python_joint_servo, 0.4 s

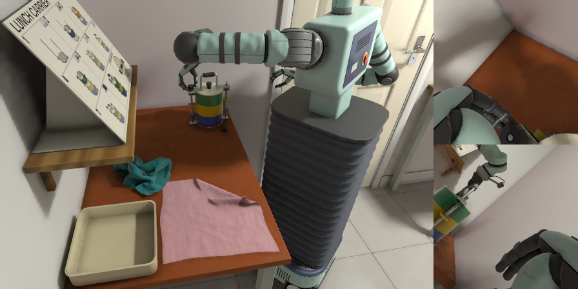R joints -30 32 -14 129 98 -17 -70, 303 -173 120, 59 41 -70, 58 39 72, 22, tips 13 22 105, 18 56 106, 4 56 105. L joints 78 56 -80 103 99 -107 151, 491 209 187, -14 -18 -97, -61 -76 23, 24, tips 13 -20 105, 18 -58 106, 4 -57 106. Torso joints 321. Base. Camera -336 1055 753, 51 -63 -59, -77 -63 1
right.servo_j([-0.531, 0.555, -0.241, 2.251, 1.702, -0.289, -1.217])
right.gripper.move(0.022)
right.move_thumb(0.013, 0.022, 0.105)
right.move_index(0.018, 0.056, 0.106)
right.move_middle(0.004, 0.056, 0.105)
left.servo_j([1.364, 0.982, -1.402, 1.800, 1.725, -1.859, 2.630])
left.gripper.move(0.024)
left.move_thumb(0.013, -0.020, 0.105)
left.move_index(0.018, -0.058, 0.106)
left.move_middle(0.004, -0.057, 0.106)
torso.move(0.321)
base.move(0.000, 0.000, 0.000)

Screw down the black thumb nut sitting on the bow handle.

right.servo_j([-0.533, 0.555, -0.241, 2.252, 1.704, -0.290, -1.219])
right.gripper.move(0.021)
right.move_thumb(0.012, 0.022, 0.105)
right.move_index(0.017, 0.056, 0.105)
left.servo_j([1.281, 1.038, -1.317, 1.860, 1.577, -1.709, 2.211])
left.gripper.move(0.007)
left.move_thumb(0.014, -0.038, 0.100)
left.move_index(0.017, -0.044, 0.102)
left.move_middle(0.004, -0.051, 0.104)
